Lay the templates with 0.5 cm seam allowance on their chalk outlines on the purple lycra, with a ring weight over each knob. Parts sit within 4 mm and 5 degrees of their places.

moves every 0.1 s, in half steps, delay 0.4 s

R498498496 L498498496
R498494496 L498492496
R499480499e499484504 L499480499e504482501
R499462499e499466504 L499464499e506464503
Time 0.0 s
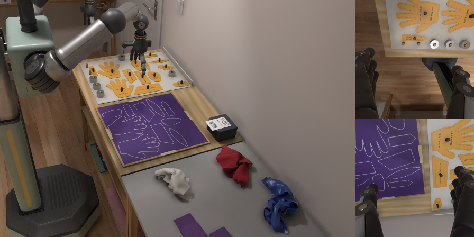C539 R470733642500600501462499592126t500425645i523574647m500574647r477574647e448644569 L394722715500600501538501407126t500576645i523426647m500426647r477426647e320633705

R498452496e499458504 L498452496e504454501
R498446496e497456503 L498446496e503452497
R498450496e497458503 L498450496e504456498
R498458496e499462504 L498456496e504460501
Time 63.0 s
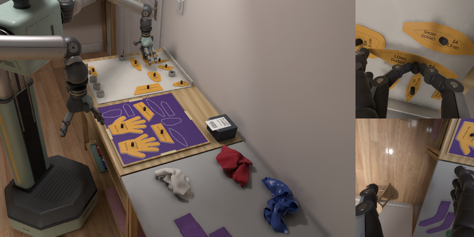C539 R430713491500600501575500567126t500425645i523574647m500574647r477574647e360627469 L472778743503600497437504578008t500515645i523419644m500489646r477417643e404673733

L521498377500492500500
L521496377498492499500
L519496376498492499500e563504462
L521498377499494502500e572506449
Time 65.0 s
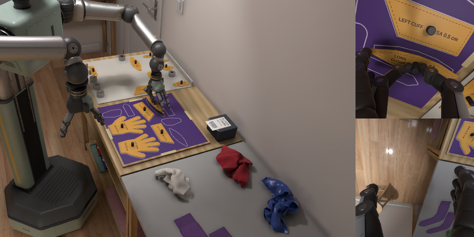C539 R430714491500600501575499567126t500425645i523574647m500574647r477574647e360627469 L494783633503600497423504564008t500515645i523422645m500489646r477419644e451684689

L498498503
hold
hold
hold
L499506502
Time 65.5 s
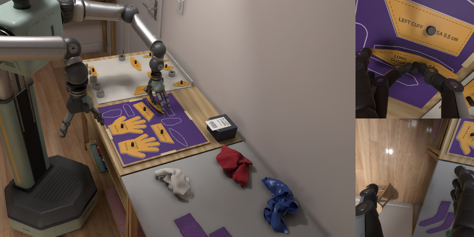C539 R430714491500600501575499566126t500425645i523574647m500574647r477574647e360627469 L494783633503600496423505564008t500515645i523422645m500489646r477419644e450684689

L501516503
L501520503
L499520502
L497514501
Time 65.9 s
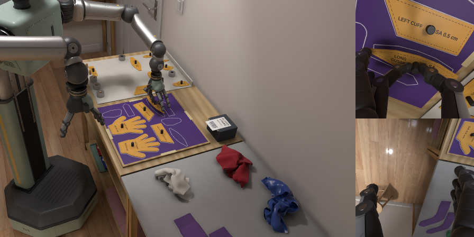C539 R430714491500600501575499567126t500425645i523574647m500574647r477574647e360627469 L494783633503600496423505564008t500515645i523422645m500489646r477419644e450684689

L498506499
hold
hold
hold
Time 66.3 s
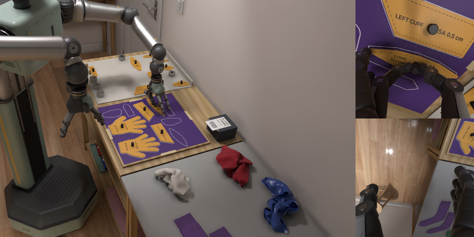C539 R430714491500600501575499567126t500425645i523574647m500574647r477574647e360627469 L495788633503600497423504564008t500515645i523422645m500489646r477419644e450686688

Lt500493497m500510496
Lt500501500m500501500
Lm500499500
hold
L497500501t500501500
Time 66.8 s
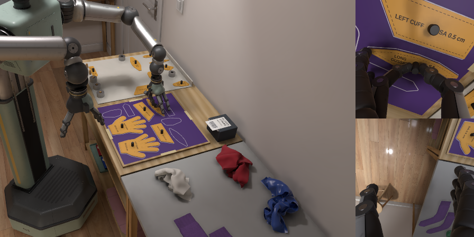C539 R430714491500600501575499567126t500425645i523574647m500574647r477574647e360627469 L495789633503600497423505564008t500515645i523422645m500489646r477419644e450687688

Lm500499500
Lt500504500m500496500
Lm500496499
Li500494497m500496500r500495497
Lt500501500i500486492r500487492
Li500483490r500484489
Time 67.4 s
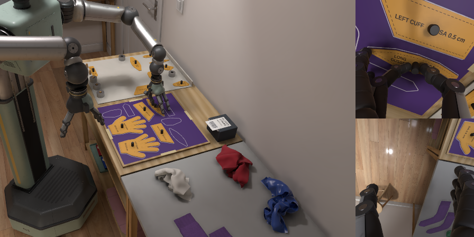C539 R430714491500600501575499567126t500425645i523574647m500574647r477574647e360627469 L495789633503600496423505564013t500517645i523422645m500487647r477419644e450687688

Lt500499500i500487491m500499500r500487491
Li500489492r500490492
Li500492494r500493495
hold
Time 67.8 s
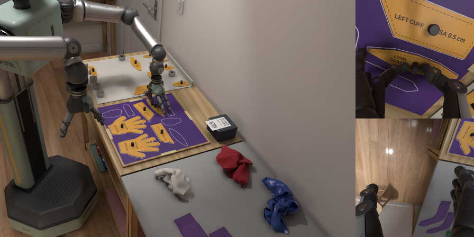C539 R430714491500600501575499567126t500425645i523574647m500574647r477574647e360627469 L495789633503600496423505564020t500520645i523413641m500483647r477412640e450687688

L499488502t500503500m500497500r500498498
L499472502t500507500m500493500
L500460509t500507500i500499499
L499452522503502499500
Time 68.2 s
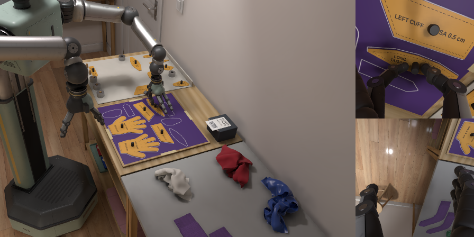C539 R430714491500600501575499567126t500425645i523574647m500574647r477574647e360627469 L495789633503600496423505564020t500519645i523399631m500482647r477399630e450687688

L502458549503510499500
L508468585504520497500
L509480611505528496500
L509490622503534495500e460478563
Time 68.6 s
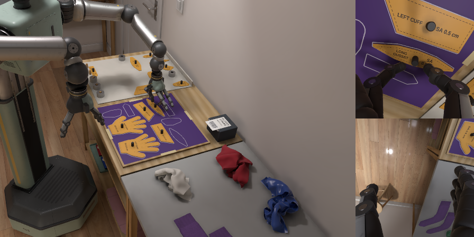C539 R430714491500600501575499567126t500425645i523574647m500574647r477574647e360627469 L495782635503600497423505564031t500525645i523398630m500476647r477398629e450685690

L510496625504538493500
L509498622504540493500
L511498623505542491500
L510498620505542491500
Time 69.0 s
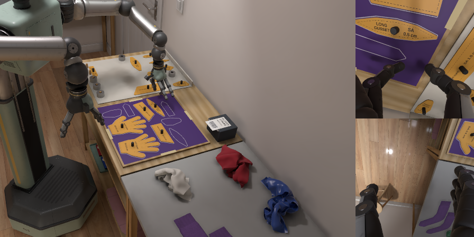C539 R430714491500600501575499567126t500425645i523574647m500574647r477574647e360627469 L497776654505600499436504576034t500527645i523398629m500475647r477398629e444680700

L508498624505544491500
L509496622503544490500
L509496622502542492500
L509498622500542491500
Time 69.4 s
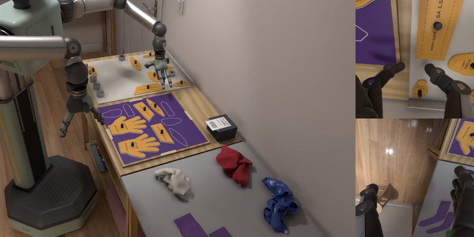C539 R430714491500600501575499566126t500425645i523574647m500574647r477574647e360627469 L500776682511599499462505592034t500527645i523398629m500475647r477398629e434677714

L510498620500540491500
L511498623500538491500
L510502616500534491500e517500491
L507508605501528494500e532508476
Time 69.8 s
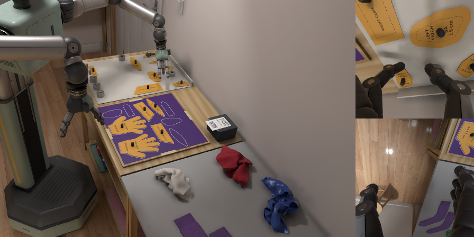C539 R430713491500600501575499567126t500425645i523574647m500574647r477574647e360627469 L502776709516599497494504600034t500527645i523398629m500475647r477398629e424676722

L507514582500518496500
L501526551501508498500
L501520526
L500508509
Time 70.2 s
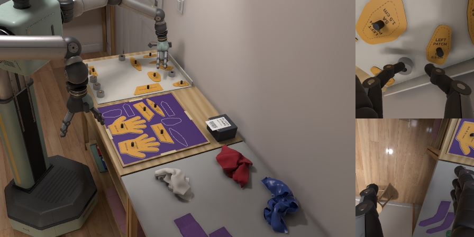C539 R430713491500600501575499567126t500425645i523574647m500574647r477574647e360627469 L504777736520598491521505598034t500527645i523398629m500475647r477398629e423676723

L497498501501500498500
hold
hold
L497498498
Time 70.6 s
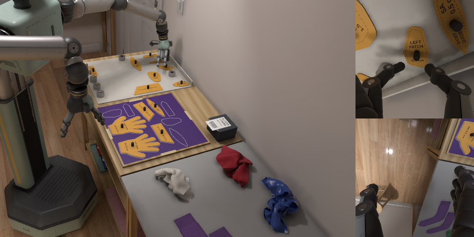C539 R430714491500600501575500567126t500425645i523574647m500574647r477574647e360627469 L506782746520597490527504596034t500527645i523398629m500475647r477398629e430681717

L497500498t500498500m500502500
L497512498t500495500m500505500
L497522496m500505500
L497528498t500495500m500505500
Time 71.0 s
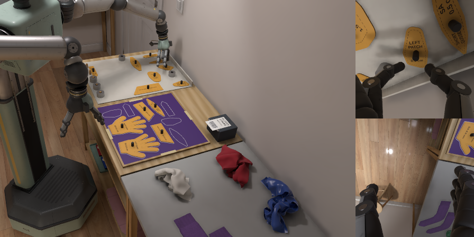C539 R430713491500600501575499567126t500425645i523574647m500574647r477574647e360627469 L505782746521597490527504596034t500527645i523398629m500475647r477398629e429681717

L498526499500500500500t500495500m500506500
L497520498t500495500m500505500
L497510498t500495500m500506500
L497502498t500495500m500506500
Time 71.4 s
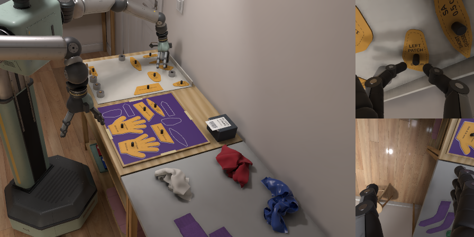C539 R430714491500600501575500567126t500425645i523574647m500574647r477574647e360627469 L505786746521597490527504596026t500523645i523398629m500479647r477398629e430683716

Lt500495500m500506500
L497498498t500495500m500506500
Lt500497499m500506498r500500501
Lt500493497i500505504m500513494r500503503
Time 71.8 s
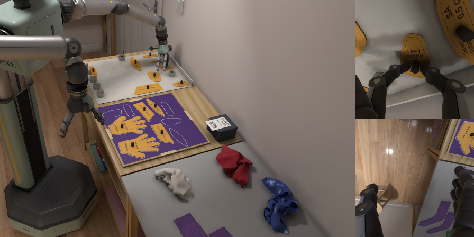C539 R430714491500600501575500567126t500425645i523574647m500574647r477574647e360627469 L506790746520597490527504596014t500517645i523398629m500486647r477398629e432686714

Lt500488494i500506505m500519490r500506505
Li500506505m500519490r500506505
Lt500486494i500506505m500520490r500506505
Li500506505r500506505
Lt500487495i500507505r500507505
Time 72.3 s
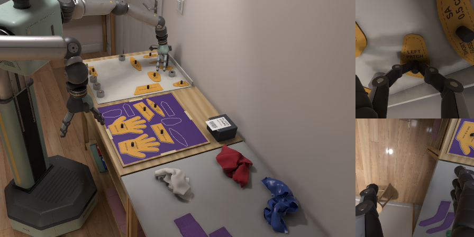C539 R430714491500600501575499567126t500425645i523574647m500574647r477574647e360627469 L505790746521597490527504596009t500515645i523400631m500489647r477399631e432686714

Li500507504r500507505
hold
L497496498i500505503r500505503
Li500507504r500503502
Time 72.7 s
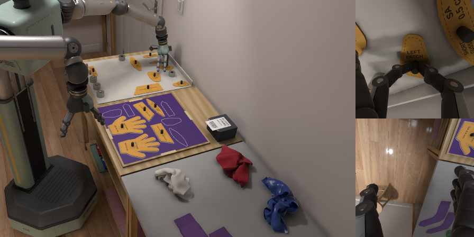C539 R430714491500600501575500567126t500425645i523574647m500574647r477574647e360627469 L505790746520597490527504596008t500515645i523407637m500489647r477406637e432686714

hold
L497496496r500502501
Li500503501r500501500
L497496498
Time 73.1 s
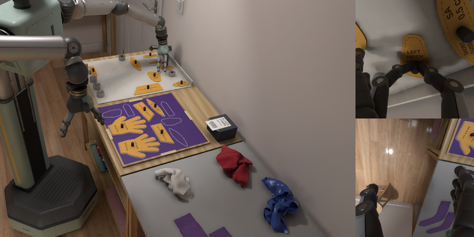C539 R430714491500600501575500567126t500425645i523574647m500574647r477574647e360627469 L505790746520597490527504596008t500515645i523414641m500489647r477413641e431686714

L497488498i500502501r500502501
L497470498i500502501r500504502
L495456497
L493452492
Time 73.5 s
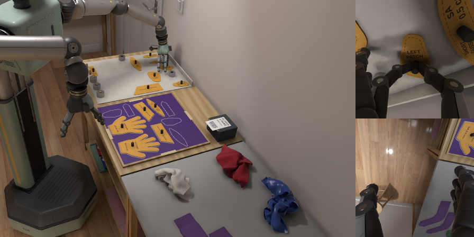C539 R430714491500600501575500567126t500425645i523574647m500574647r477574647e360627469 L505790746520597490527504596008t500515645i523420644m500489647r477415642e431686714

L484456471500498500500r500502501
L473462439500496500500
L460470411500494500500
L452482393500490500500
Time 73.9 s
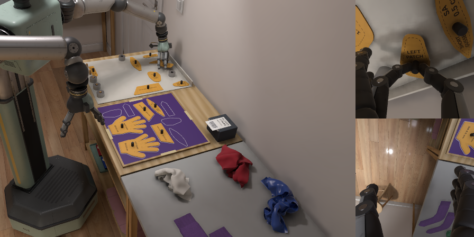C539 R430714491500600501575500567126t500425645i523574647m500574647r477574647e360627469 L505784745521597490527504596008t500515645i523422645m500489647r477419644e429682717

L448492384499488502500
L448496381499488502500
L448498381497488501500
L447500383497488501500
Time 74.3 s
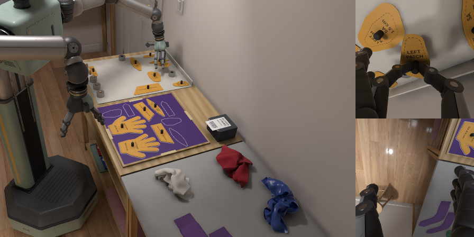C539 R430713491500600501575500567126t500425645i523574647m500574647r477574647e360627469 L499777731521597492523503597008t500515645i523422645m500489647r477420644e418676726

L446498385500486500500
L444498384500486500500
L443498385499486502500
L442498387499484502500
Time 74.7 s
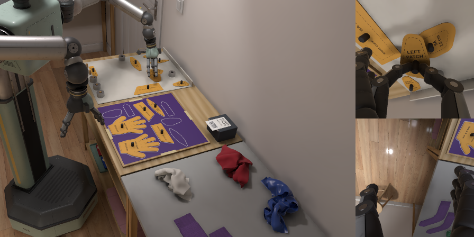C539 R430714491500600501575500566126t500425645i523574647m500574647r477574647e360627469 L488776705522597493514504599008t500515645i523422645m500489647r477420644e409674731

L440498386500484500500
L437500387500484500500e562512464
L438498390499484502500e572512453
L437498391499486502500e582512440
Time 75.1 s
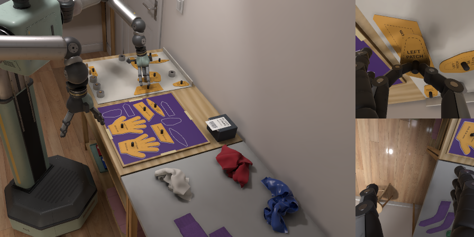C539 R430714491500600501575500567126t500425645i523574647m500574647r477574647e360627469 L476776680522597496503503600008t500515645i523422645m500489647r477420644e411675730

L433500391499486502500e591514420
L435498395500486500500
L434498392500486500500e599512377
L434500394499488502500e598488351
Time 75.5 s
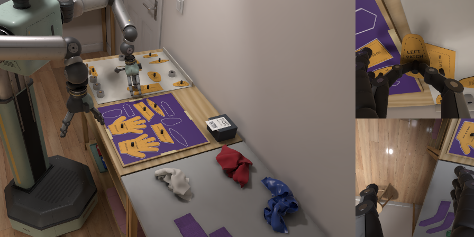C539 R430714491500600501575500567126t500425645i523574647m500574647r477574647e360627469 L463776655523597499491504599008t500515645i523422645m500489647r477420644e424677722

L439504401499488502500e588468331
Re503496499 L444512411502490501500e565464328
L455520429502492501500e539478357
L472530457e514502414
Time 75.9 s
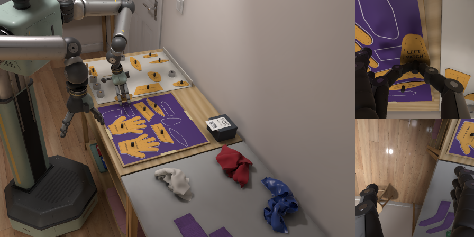C539 R430714491500600501575500567126t500425645i523574647m500574647r477574647e360627469 L449777631523597500481504598008t500515645i523422645m500489647r477420644e444681701

L484532484e501522466
L493514496
L497502501
hold
